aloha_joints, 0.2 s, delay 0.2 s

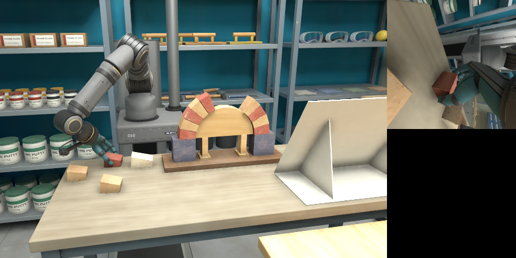R joints -2 54 -39 95 32 94 121, 343 -109 20, 5 54 -84, -100 10 0, 44, tips 12 10 104, 18 66 105, 3 67 105. Torso joints 582. Base. Camera 1329 -2 423, -94 17 -30, 18 98 -1
[-0.027, 0.947, -0.689, 1.656, 0.565, 1.649, 2.115, 0.55, 0.012, 0.010, 0.104, 0.018, 0.066, 0.105, 0.003, 0.067, 0.105, 0.582, 0.000, 0.000, 0.000]

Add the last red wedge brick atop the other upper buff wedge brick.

[-0.056, 0.850, -0.729, 1.677, 0.520, 1.716, 2.135, 0.36, 0.015, 0.037, 0.098, 0.017, 0.046, 0.101, 0.003, 0.055, 0.103, 0.582, 0.000, 0.000, 0.000]
